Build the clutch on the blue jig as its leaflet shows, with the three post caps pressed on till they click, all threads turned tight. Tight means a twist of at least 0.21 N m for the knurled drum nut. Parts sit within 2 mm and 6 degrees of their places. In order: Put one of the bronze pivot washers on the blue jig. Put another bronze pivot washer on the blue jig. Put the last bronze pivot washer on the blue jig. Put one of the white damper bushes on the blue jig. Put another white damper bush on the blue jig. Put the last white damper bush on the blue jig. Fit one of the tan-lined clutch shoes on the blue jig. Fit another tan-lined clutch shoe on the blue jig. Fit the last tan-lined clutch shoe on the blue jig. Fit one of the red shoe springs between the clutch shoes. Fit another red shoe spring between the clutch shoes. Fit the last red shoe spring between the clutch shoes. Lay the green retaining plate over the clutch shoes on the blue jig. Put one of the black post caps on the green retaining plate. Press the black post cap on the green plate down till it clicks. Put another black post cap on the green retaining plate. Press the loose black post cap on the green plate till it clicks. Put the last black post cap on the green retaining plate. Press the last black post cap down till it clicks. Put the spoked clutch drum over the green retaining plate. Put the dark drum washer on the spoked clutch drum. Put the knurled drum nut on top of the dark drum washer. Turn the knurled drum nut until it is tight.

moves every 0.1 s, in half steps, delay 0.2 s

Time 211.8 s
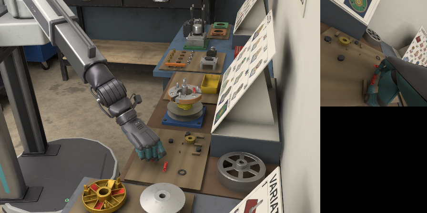C530 R490664455504600498577495436017t517523605i517573606m506536587r491531578l482532570e452606490

Rm500498496r500499496l501499496
R502502502i501496499m500498496r500499496
Rm500499496r500499496l501500497
Rm500499496r500499496l501500498
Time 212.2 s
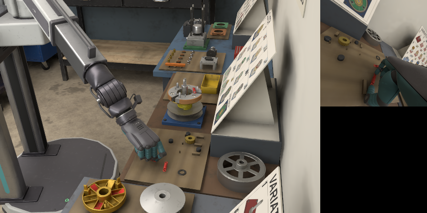C530 R490664454504600498577496436015t517523605i517573605m506534582r492530574l483531565e452606490

R502502500500500502500
hold
Rm500500498r500500497
hold
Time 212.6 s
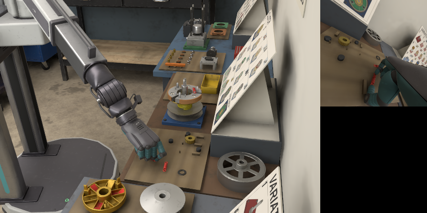C530 R490664454503600498576496436014t517523605i517573605m506533577r492529570l483531562e452606490

hold
R502488502t501505498i501494498m500500499r500500497l500500499
R502474504m501500497r500500496l501500498
R506456513i500495499
R514442529500496500500r500500497
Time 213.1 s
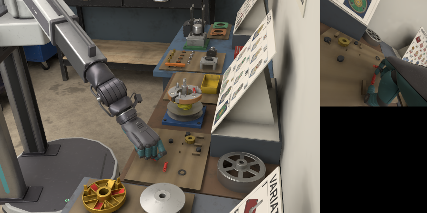C530 R490663454503600498576496436014t517523605i517573605m506533575r492529569l483531561e452605490

R525432553498494500500
R536430578500492500500
R544434593500490498500
R545442599500490500500t500504499i501493497m500500499r499500497l500501500
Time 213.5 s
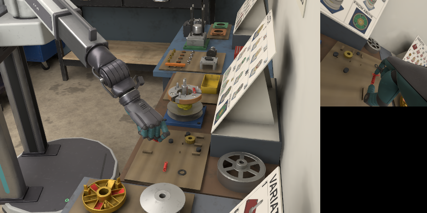C530 R494649463503600497578496438014t517524604i517573606m507533573r492529566l483530559e453594496

R547448603500488500500
R549456605500488498500m500500498l500500499
R549466605502490498500
R547476603502490500500
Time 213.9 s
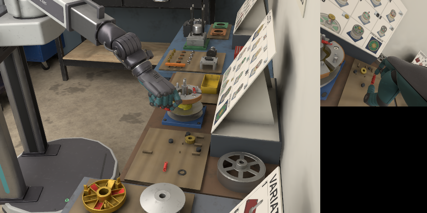C530 R504637485504600496583495445014t517523604i517573605m507533572r492529565l483531558e459583514

R543490589502492500500
R535504572502494498500
R522518546500496498500
R513526525500498500500
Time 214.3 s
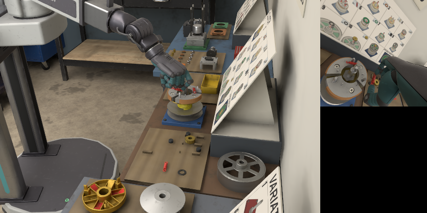C530 R513632506504600497586495450014t517523604i517573605m507533571r492529565l483531557e465578531

R507522509
R502514502
hold
hold
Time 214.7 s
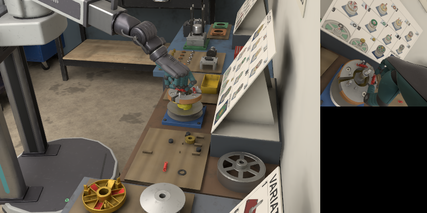C530 R516637511505600497587494451014t517523604i517573605m507533571r492529565l483531557e468582537

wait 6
R500502498
hold
R500502498
R500502498
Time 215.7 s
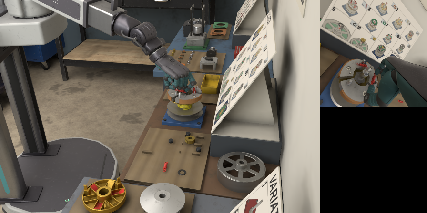C530 R515637511505600497587494451014t517523604i517573605m507533571r492529565l483531557e467582536

R502504500
R502506500
R502508500
R500508500
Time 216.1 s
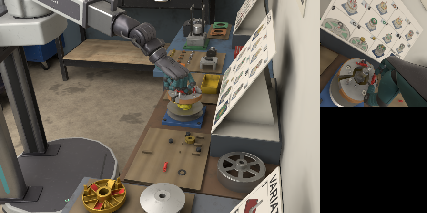C530 R515638510505600497587494451014t517523604i517573605m507533571r492529565l483531557e467583536

R500506500
R502506500
R502506502
R502506502
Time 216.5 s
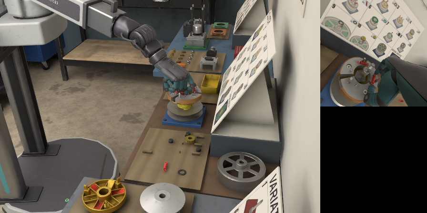C530 R515639510505600497587494451014t517523604i517573605m507533571r492529565l483531557e467584536

R502506500
R502506500
hold
hold
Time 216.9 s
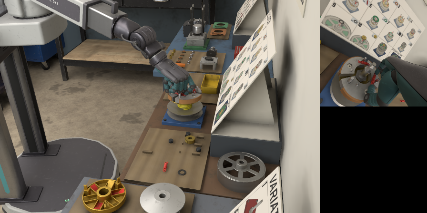C530 R515640510505600497587494451014t517523604i517573605m507533571r492529565l483531557e467585536

Rt500504499i501495499
Rt500501500i500498500
Rt500499500i500501500r500500501
Rr500500499
Rt500499500i500501500r500500499
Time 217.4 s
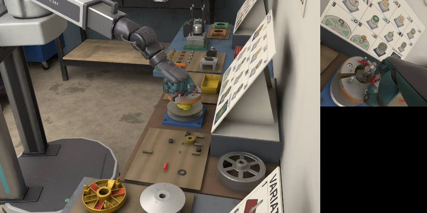C530 R515641510505600497587494451014t517523604i517573605m507533571r492529565l483531557e467585536

Rt500498501i500502500r500500499
Rt499497502i499504500
Rt499493503i499508502m500500505r500500503l500500502
Rm499502509r500499505l500500505
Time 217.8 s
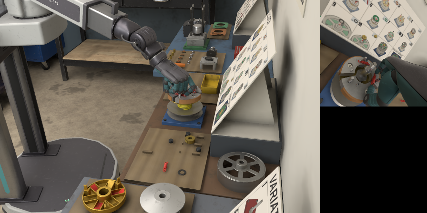C530 R515641510505600497587494451017t517522605i517575605m507533571r492529565l483531557e467585536

Rt498494502i499503502r499502509l500500508
R500500500t499495501m499503509l500501509
R500486500t498494501m500502507r500501504l500501505
R499472494500502500500m500501506r500501503
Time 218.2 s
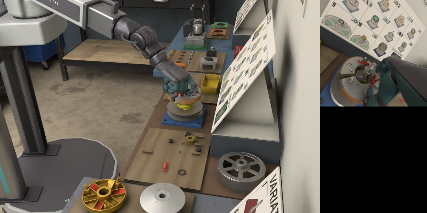C530 R515640510505600497587494451025t516517607i516581607m506534579r492529572l482530563e467585536

R495472474500510500500t500499500m500501504r500501503l500501502
R490484449500518500500t500502500l500501502
R482498420500532500500r500501502l500501504
R477510398500546500500
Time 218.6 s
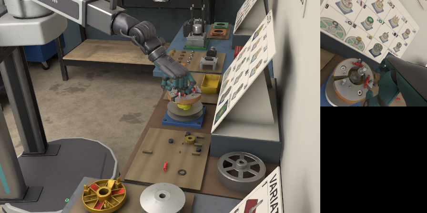C530 R514636506505600497584494447031t515513608i516581607m506536586r492531576l482532567e467581535

R477520392500558500500
R474526390500564502500
R474530390500568502500
R476534390500570502500
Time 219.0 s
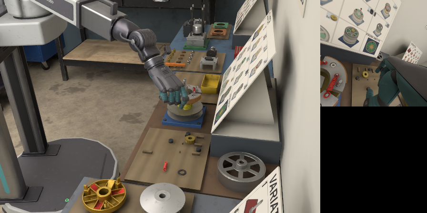C530 R509638485503600497559495420029t515515608i516581607m506536586r492532578l482532570e469583524

R477538392500566502500
R477540396498562500500
R479540410498550500500
R483540426498538502500
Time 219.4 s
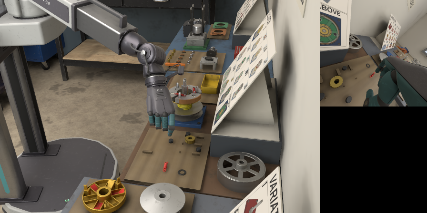C530 R503646461501600497513497401029t515515608i516581607m506536586r492532578l482532570e477589508

R487538447498526502500
R494530468500516502500
R498520484500508500500
R499512494498504500500
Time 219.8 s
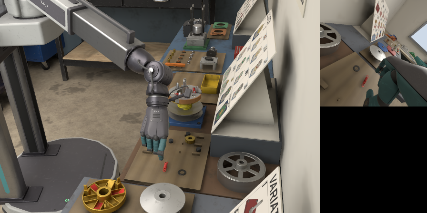C530 R499654446500600496487496401029t515515608i516581607m506536586r492532578l482532570e482597494

R500506500
hold
hold
hold
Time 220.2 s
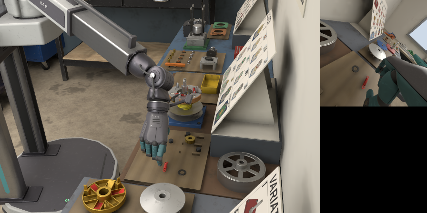C530 R499657445499600496485496401029t515515608i516581607m506536586r492532578l482532570e483600492

hold
R506510499
R510522499
R510526499
R508524499
R506518499
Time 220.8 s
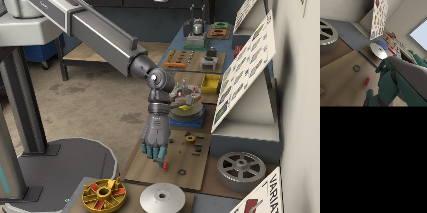C530 R500659445499600496485496401029t515515608i516581607m506536586r492532578l482532570e484602492

R504514500
R500510502
R500506502
hold
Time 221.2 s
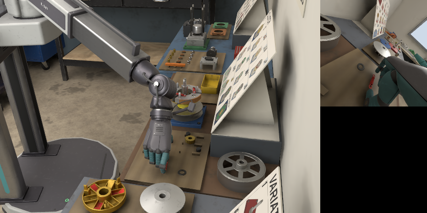C530 R501663444499600496485496401029t515515608i516581607m506536586r492532578l482532570e486606491

hold
Rt501500500
R502500500
R502500502500502500500
R502500504
hold
Rt500499500
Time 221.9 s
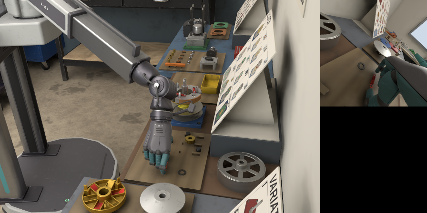C530 R501664444499600496484496401028t516515607i516581607m506536586r492532578l482532570e486606491

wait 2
Rt501504499i501497498
Rt501505498i501495498
hold
Rt500504498i500497499
Rt500504498i500496499
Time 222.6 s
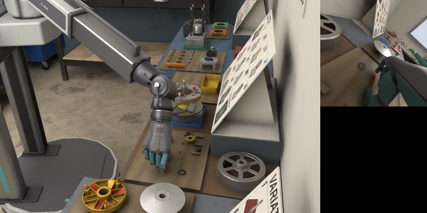C530 R501664445499600496484496401025t516517606i516578606m506536586r492532578l482532570e486606492

Rt500504499i500495500
Rt501505499i501495500
Rt501505500i501495500
Rt500501500i500498499
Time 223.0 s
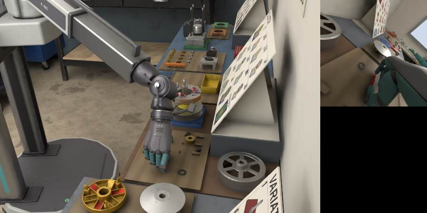C530 R501664445499600496484496401017t517523604i517574605m506536586r492532578l482532570e486606492

Rt500502499i501496498m500498496r500499496l501500498
Rl501499496
Rt500504499m500498496r500499496
R502502502i500496499m500498496r500499496l501499496
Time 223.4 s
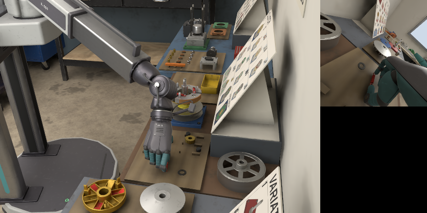C530 R501664445499600496484496401016t517523605i517573605m506536586r492531578l482532570e486606492

Rm500498496r500499496l501499496
Rm500499496r500499496l501500497
R500500500m500499497r500499496l501500498
Rt500502499i500497499m500500498r500500496
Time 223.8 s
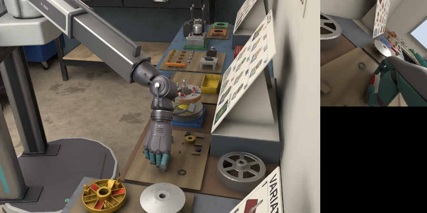C530 R501664445499600496484496401014t517524604i517572605m506533580r492530573l483531564e486607492

Rr500500498
Rt500501500i500499500m500501500l500500501
Rt501500501i500500501m500504510r499502508l499502509
Rt501503501i501496501
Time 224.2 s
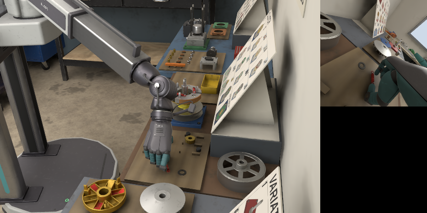C530 R501664445499600496484496401010t517526604i517569604m506533577r492530570l483531562e486607492

Rt501504500
Rt500505500i500495500
Ri500495499
Rt500501500i500497499
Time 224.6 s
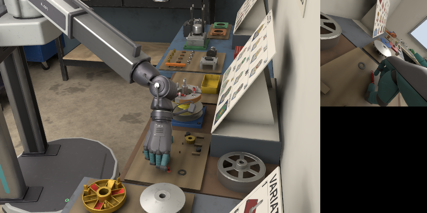C530 R501664445499600496484496401008t518528604i518566605m507536586r491532578l482532570e486607492

Rt499494500i499506500
Rt499490500i498511500
Rt499488502i498514501
Rt498488503i498512502
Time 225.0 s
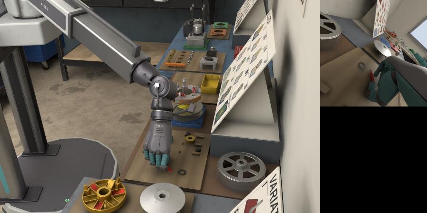C530 R501664445499600496484496401005t517530604i518564605m506537587r491532578l482532570e486607492

hold
Rt499496501
hold
Rt500498500
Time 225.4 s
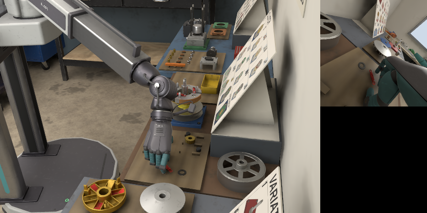C530 R501664445499600496484496401026t516517607i516579607m506537587r491532578l482532570e486606492

hold
hold
R502504502
hold
Rt501498500
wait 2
R500496500
R500488500500498500500t501497500
R502484500498484500500t500499500
R504486498498466500500t500501500
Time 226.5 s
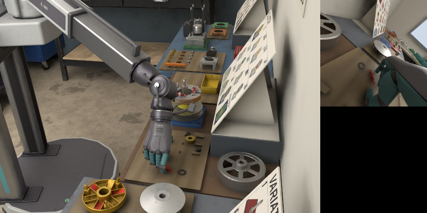C530 R501664445499600496484496401029t516515607i516580607m506537587r491532578l482532570e486606491

R505492495500450500500
R505496493500438500500
R505498493498436500500
R505500491498440500500
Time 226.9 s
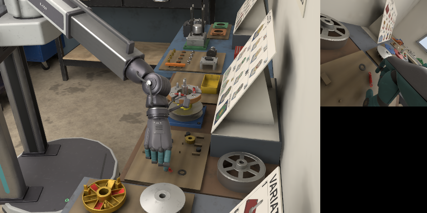C530 R502661444500600496507496400029t516515607i516580607m506537587r491532578l482532570e480604491

R503504494500452500500
R502508498500468498500
R502512500500484498500
R502512500
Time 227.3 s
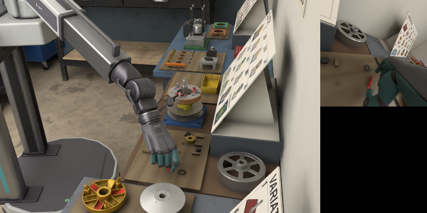C530 R502662442501600496549496413028t516515607i516580607m506537587r491532578l482532570e470604485

R502510500
R502506502
R502502502
hold
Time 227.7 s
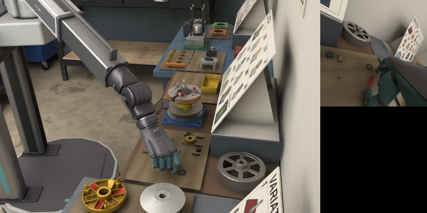C530 R502664442502600496555496417028t516515607i516580607m506537587r491532578l482532570e469606484

hold
Rt500499500
R502500502500502500500
R502500504500504500500
R503500506500504500500
hold
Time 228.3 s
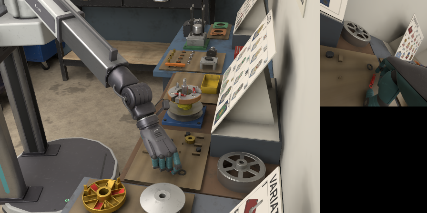C530 R503664442502600497554496416028t516515607i516580607m506537587r491532578l482532570e469606484

R500502502
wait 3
Rt501504499i501497498
Rt501505498i501495498
hold
Rt500504498i500497499
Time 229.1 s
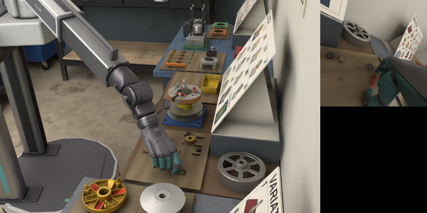C530 R503664443502600497553496415028t516515607i516580607m506537587r491532578l482532570e469606485

Rt500504498i500495500
Rt501504499
Rt501505499i501495500
Rt500502500i500499500
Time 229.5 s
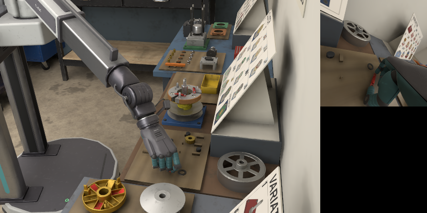C530 R503664443502600497553496415019t517522605i517575605m506537587r491532578l482532570e469606485

Ri501497499m500499498r500499498l501500499
Rt500503499i501496498m500498496r500499496l501499496
R502502502i501495498m500498496
Rm500498496r500499496l501499496
